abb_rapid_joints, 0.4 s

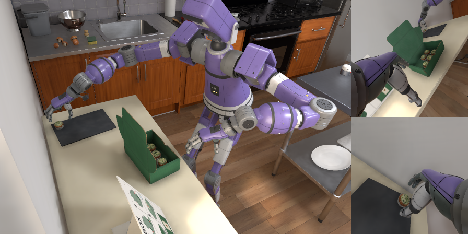R joints 84 56 -66 64 43 -46 43, 643 -494 923, 12 -13 -98, 91 -39 17, 76, tips 15 1 124, 24 92 125, 7 92 125, -10 40 66. L joints 63 82 -45 130 85 -44 -4, 417 201 1016, 11 -13 -99, -66 73 -17, 96, tips 15 12 123, 21 -104 125, 4 -106 126, -13 -106 122. Torso joints 460. Base. Camera 1111 615 1772, -62 -50 -60, -66 75 5
T_ROB_R: MoveAbsJ [83.7,56.4,-66.0,63.9,43.0,-45.8,42.6], vmax, fine, tool0;
T_ROB_R: g_MoveTo 75.9;
T_ROB_R: Set_thumb [14.7,1.2,124.3];
T_ROB_R: Set_index [24.0,91.9,125.3];
T_ROB_R: Set_middle [6.6,92.2,124.9];
T_ROB_R: Set_ring [-9.9,40.1,65.6];
T_ROB_L: MoveAbsJ [63.5,81.6,-45.4,129.8,85.3,-44.1,-3.6], vmax, fine, tool0;
T_ROB_L: g_MoveTo 96.0;
T_ROB_L: Set_thumb [15.1,12.4,122.9];
T_ROB_L: Set_index [20.8,-104.0,124.8];
T_ROB_L: Set_middle [3.8,-106.3,125.6];
T_ROB_L: Set_ring [-12.6,-106.4,121.6];
Set_torso [459.8];
Set_base [0.0,0.0,0.0];

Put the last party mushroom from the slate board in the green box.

T_ROB_R: MoveAbsJ [83.4,55.6,-65.9,60.9,43.2,-43.7,41.2], vmax, fine, tool0;
T_ROB_R: g_MoveTo 75.7;
T_ROB_R: Set_thumb [14.8,0.9,124.3];
T_ROB_R: Set_index [24.0,92.0,125.2];
T_ROB_R: Set_middle [6.5,92.4,124.9];
T_ROB_R: Set_ring [-9.9,40.1,65.7];
T_ROB_L: MoveAbsJ [63.5,81.6,-45.4,129.7,85.3,-44.1,-3.6], vmax, fine, tool0;
T_ROB_L: Set_thumb [15.2,11.6,123.0];
T_ROB_L: Set_index [20.9,-105.8,124.0];
T_ROB_L: Set_middle [3.7,-106.5,125.5];
T_ROB_L: Set_ring [-12.6,-106.6,121.5];
Set_base [0.1,0.1,0.0];
